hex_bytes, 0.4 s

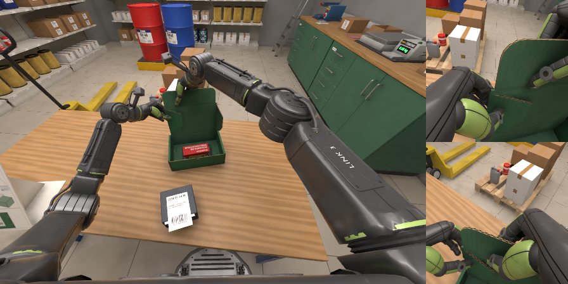R -153 357 548, -44 89 -16, -21 7 97, 0, tips 15 38 124, 21 50 125, 5 50 125, -13 50 122, -28 49 109. L -192 421 528, 70 70 16, 22 1 -98, 0, tips 14 -45 119, 19 -59 124, 4 -60 124, -12 -60 122, -28 -60 109. Base. Head -1 48. Camera 1415, 0 74 67, 100 0 0

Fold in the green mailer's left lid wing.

7FE805802800800800DB77F767686181292182E7FF8DD8157F18A68137ED89880E7FD7FC802800800800FFF800800800800800800800800800800800800800800800800800800800800
